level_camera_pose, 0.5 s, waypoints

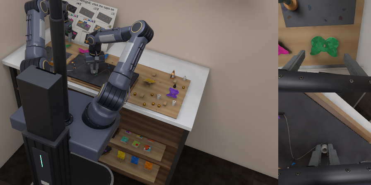R -139 996 1314, 0 100 0, -94 0 -34, 16. L -384 986 1635, 0 100 1, -88 0 47, 95. Base. Camera 1905, 9 65 75, 99 -13 0
R465749578500600500406500466016 L404746659500600501412500547095 B500500500

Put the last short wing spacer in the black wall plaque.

R465751579500600500406500466013
